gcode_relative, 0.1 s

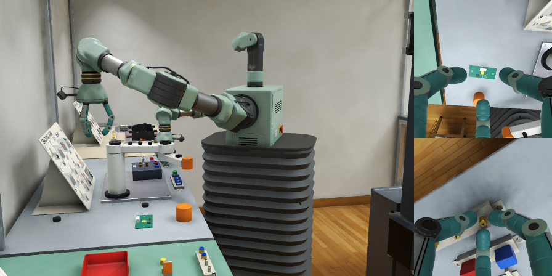R 531 -272 16, 0 0 -100, 52 86 0, 17, tips 0 -16 146, 14 8 147, -14 8 147. L 419 520 297, 0 0 -100, 89 -45 0, 45, tips 0 30 147, 26 -15 146, -26 -15 146. Base. Camera -338 1688 522, 31 -93 -18, -95 -31 -1

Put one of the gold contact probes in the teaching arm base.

T1 G91 G1 X0.0 Y0.0 Z0.0 A0.0 B0.0 C0.0 S14.9
T1 M100 (thumb) 0.0 1.5 0.5
T1 M100 (index) -1.7 -1.1 0.6
T1 M100 (middle) 1.7 -1.1 0.6
T2 G91 G1 X0.0 Y0.0 Z0.0 A0.0 B0.0 C0.0 S45.3
